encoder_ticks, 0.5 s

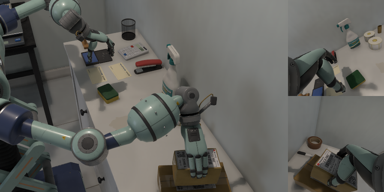R joints 78 43 -56 59 29 -113 106, 639 -528 185, 13 -4 -99, -29 -96 0, 74, tips 15 2 124, 21 92 126, 4 92 125, -12 92 121. L joints 93 31 -79 122 60 -104 93, 495 74 220, 0 0 -100, -99 -17 0, 84, tips 15 3 124, 21 -96 125, 4 -96 126, -12 -97 121. Torso joints 355. Camera 245 -1014 1012, 28 68 -68, 93 -37 2
2939,2534,1405,2717,2382,762,3255,74,15,2,124,21,92,126,4,92,125,-12,92,121,3105,2405,1147,3431,2735,867,3105,84,15,3,124,21,-96,125,4,-96,126,-12,-97,121,355

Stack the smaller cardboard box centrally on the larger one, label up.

2920,2532,1409,2714,2378,771,3269,59,16,32,122,20,75,126,5,83,124,-13,87,122,3105,2405,1147,3432,2735,867,3105,84,15,3,124,21,-96,125,4,-96,126,-12,-98,122,355
